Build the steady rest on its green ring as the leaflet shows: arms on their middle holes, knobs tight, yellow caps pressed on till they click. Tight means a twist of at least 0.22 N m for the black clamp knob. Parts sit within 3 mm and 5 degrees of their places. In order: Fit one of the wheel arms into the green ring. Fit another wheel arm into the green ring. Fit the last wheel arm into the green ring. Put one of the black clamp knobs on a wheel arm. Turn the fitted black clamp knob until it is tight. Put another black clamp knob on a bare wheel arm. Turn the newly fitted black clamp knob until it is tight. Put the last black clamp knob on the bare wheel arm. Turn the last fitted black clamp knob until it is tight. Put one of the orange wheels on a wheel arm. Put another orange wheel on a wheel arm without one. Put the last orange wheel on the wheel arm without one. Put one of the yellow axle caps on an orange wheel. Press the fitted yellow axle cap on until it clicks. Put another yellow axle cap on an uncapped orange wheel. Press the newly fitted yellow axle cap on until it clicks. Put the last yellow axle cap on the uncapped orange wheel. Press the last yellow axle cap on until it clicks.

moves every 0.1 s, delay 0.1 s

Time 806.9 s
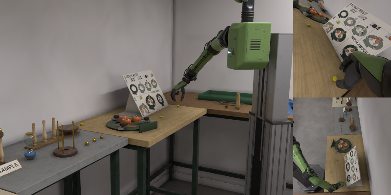C511 R558623870500600500401500486033t515522624i523571626m506571626r490540566e615525836

R500519499500523500500
R500513500501518500500
R500507500501511500500
R500502500500505500500
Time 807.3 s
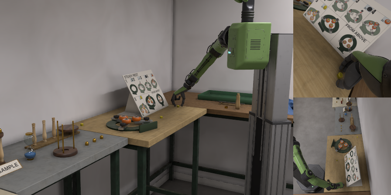C511 R559631869500600500402500518033t515522624i523571626m506571626r490540566e619529835

hold
hold
R500500499t500504500i500495500m500495500
Rt500505500i500494500m500494500
Rt500505500i500494500m500494500
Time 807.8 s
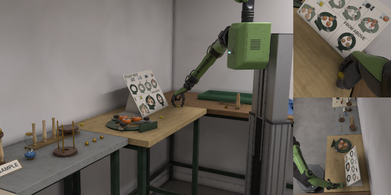C511 R559632869500600500402500522032t515523624i523570626m506570626r490540566e619530835

R500500500500501500500t500505500i500494500m500494500
Rt500504500i500494500m500494500
R500499500500499500500t500504500i500494500m500494500
R500499500500499500500t500504500i500493499m500494499
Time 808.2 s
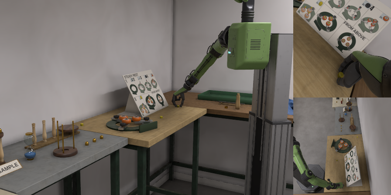C511 R559632869500600500403500523018t515529624i523562626m506562626r490540566e619530835

R500500500500501500500t500504500i500493499m500494499
Rt500501499i500498499m500499499
R500499499500498500500t501507498i499498499m500498499
R500495500500492500500t501513496i499496498m500496497r500500497
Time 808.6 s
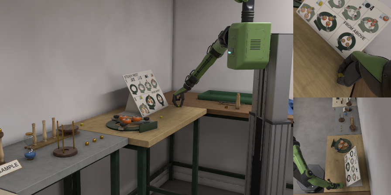C511 R559632869500600500403500523012t515530625i524557626m506557626r490540566e619530835

R500490500500485500500t502516495i499494498m500493497
R500483500500478500500i499493498r500500497
R499477499500473501500r500500497
R497474496500471502500t501513496
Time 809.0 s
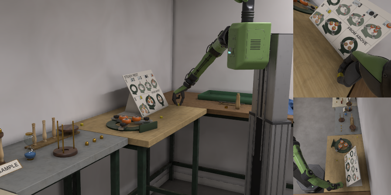C511 R558628870500600500400500502010t515533624i524557625m506558625r490540563e617528836

R493476489500473503500r500500497
R482489475499481506500r500501497
R471502462497490510500
R466507456497495512500
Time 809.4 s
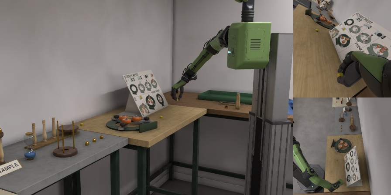C511 R554619864495600499407495465010t515533624i524557626m506558625r490540559e613524836

R465505456497497512500i498493497r500501498
R465500456497498512500
R465496455497498512500
R465493455498498512500r500501499
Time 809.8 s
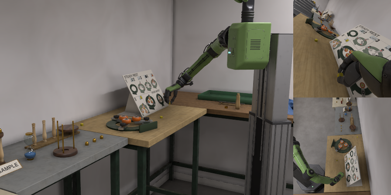C511 R540621847480598494411479460010t515533624i524557625m506558625r490542557e615530835

R466489456498498512500
R467486456498498512500
R468483456498498512500
R469479457498498512500
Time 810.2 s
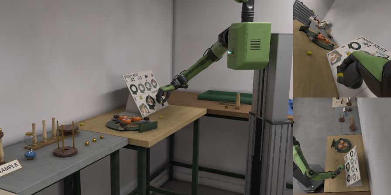C511 R523617825462592490418461458010t515533624i524557625m506558625r490543556e615537833

R470476458498498512500
R472473459498498512500
R474470459498498512500
R476468460498498512500
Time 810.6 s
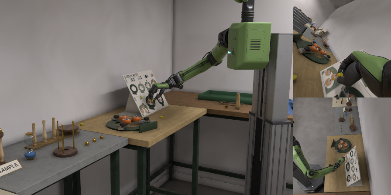C511 R509606807447583486428446456010t515533624i524557625m506558625r490543556e614544830

R477466461499499512500
R479463462499499511500
R479462464499500511500
R475464471499507510500
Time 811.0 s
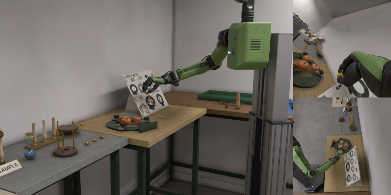C511 R498591790434573483439434456010t515533624i524557625m506558625r490543556e611550827

R470470480498514508500
R469488493497520502500
R471509504497524494500
R476526506496525487500
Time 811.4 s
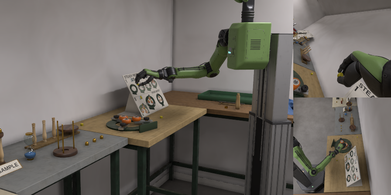C511 R486579782425566495439427469010t515533624i524557625m506558625r490543556e606563817

R482535501495523482500
R489539490494519479500
R495540480493516477500
R500537468492512475500
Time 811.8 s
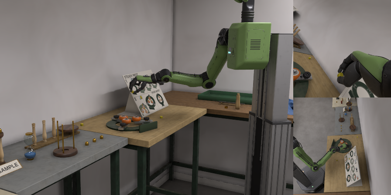C511 R479593782444582512417444498010t515533624i524557625m506558625r490543556e597577796

R505531458492508474500
R509524452493504475500
R511518450493500477500
R510511456494499482500
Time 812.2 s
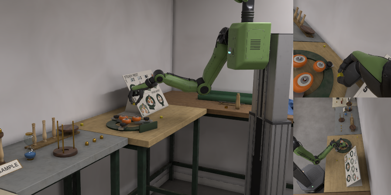C511 R482608765480598506403479515010t515533624i524557625m506558625r490543556e586583774

R508505467496498487500
R505502482498499493500
R502500494
hold
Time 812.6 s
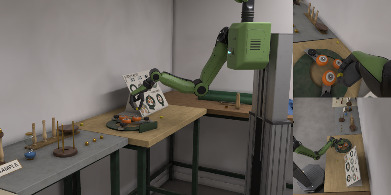C511 R486611750500600500401500513010t515533624i524557625m506558625r490543556e580583763

R500500500500500500500
R499500499
R499503496500499500500
R499506493500497500500
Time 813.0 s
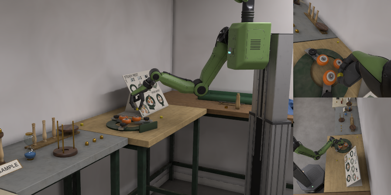C511 R486611750500600500401500513010t515533624i524557625m506558625r490543556e580582762

R499510491500496500500
R498511489500496500500
R498510492500497500500
R499507497
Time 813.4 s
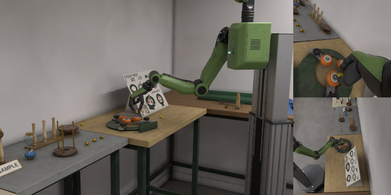C511 R486615747501600500400501508010t515533624i524557625m506558625r490543556e580583760

R500504499
hold
hold
hold
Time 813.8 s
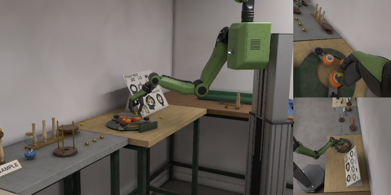C511 R485617746500600500400500507010t515533624i524557625m506558625r490543556e580583759

R500501500
R500504500
R500506500
R500506500500499500500
R500505500
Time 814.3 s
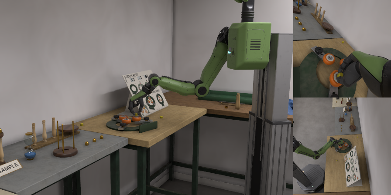C511 R485619746500600500400500507010t515533624i524557625m506558625r490543556e581583759

R501505500
R501505500
hold
hold
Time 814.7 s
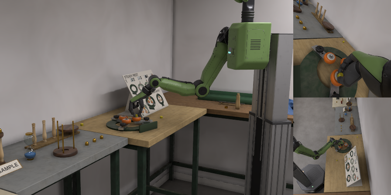C511 R485620746500600500400500506010t515533624i524557625m506558625r490543556e581583759

R500500500
Rt502521492i498489496m499489494
Rt504532486i497484493m499484491
Rt504532485i497483493m499483491
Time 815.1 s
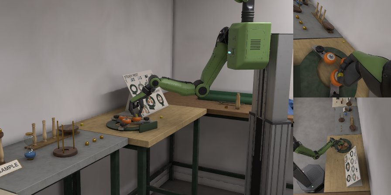C511 R486620746500600500400500506009t515533624i524557625m506557625r490543556e581583759

hold
hold
R500501500i495486494
R499502500
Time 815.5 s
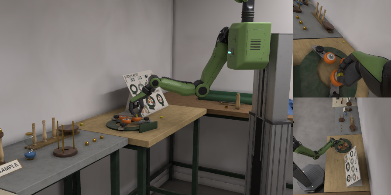C511 R486620746500600500400500506007t515534623i526555625m507558625r490543556e581583759

R499503500
R500505500
R500506500
R500508500
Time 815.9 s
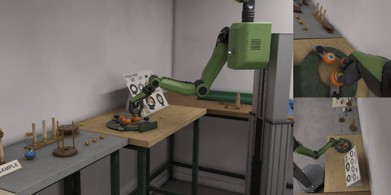C511 R486620746500600500400500506008t515534623i525556625m507558625r490543556e581583759

R500509500
R500509500
hold
R500503500
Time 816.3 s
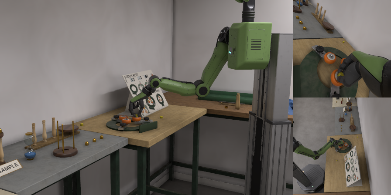C511 R486621746499600500400499506008t515534623i524556625m507558625r490543556e581583759

R500499500
R499499500
R500499500
hold
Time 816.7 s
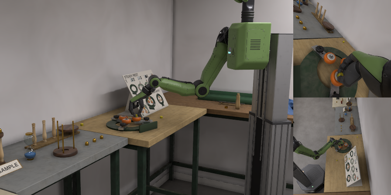C511 R486620746500600500400500506008t515534623i525556625m507558625r490543556e581583759

hold
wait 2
Rt502516495i498492497m499490496
Rt500499500i500499500m500499500
Rt500499500i500502500m500502500
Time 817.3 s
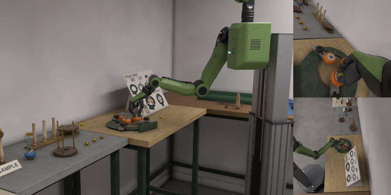C511 R486620746500600500400500506008t516534623i525556625m507558625r490543556e581583759

Rt500498500i500503500m500503500
Rt500498500i500504500m500504500
Rt500493500i500509500m500508500r500499502
Ri499509500r500499505
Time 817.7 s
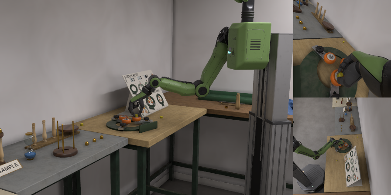C511 R486620746500600500400500506014t515531624i525559625m507561626r490543556e581583759

Rt500497500i499506500r500497506
Rr500498506
Rr500499505
Rr500500504
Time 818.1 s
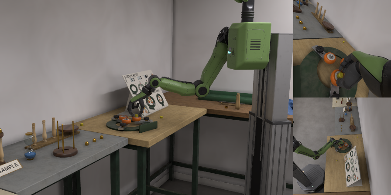C511 R486620746500600500400500506027t515526624i524567625m507568626r490540562e581583759

hold
hold
R500492500
R501485500500501500500
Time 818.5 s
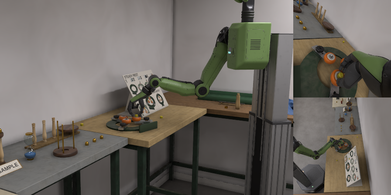C511 R486620746500600500400500506026t515526624i524567625m507568626r490540566e581583759

R501488501
hold
R500499500
hold
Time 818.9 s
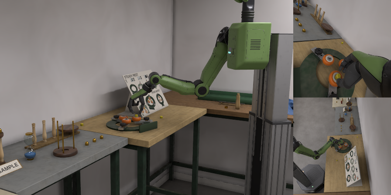C511 R486616746500600500400500507026t515526624i524567625m507568626r490540566e581583759

Rt500503500i500496500m500495499
Ri500495500m500494499
Rt500503501i500495500m500494500
Rt500503500i500495500m500495500
Rt500503500i500495500m500495500
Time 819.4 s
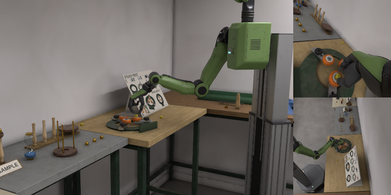C511 R486616746500600500400500507019t515529624i524563625m507563625r490540566e580583759

Rt499504500i500495500m500495500
Rt499504500i500494500m500495500
Rt500504500i500494500m500495500
Rt500505500i500494500m500494500
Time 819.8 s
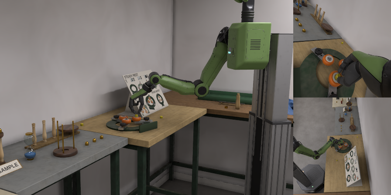C511 R486616746500600500400500507009t515533624i524557626m507557625r490540566e580583759

Rt500504500i499495500
Rt500504500
Rt500505500
hold
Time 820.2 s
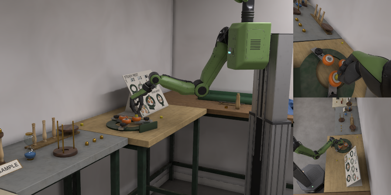C511 R486616746500600500400500507000t515537624i524552626m507551626r490540566e580583759

hold
Rt500504499i500497499m499497499
Rt501507497i499496498m499496498r500501498
Rr500500497
Rt500503499i500499499m500498499r500500497
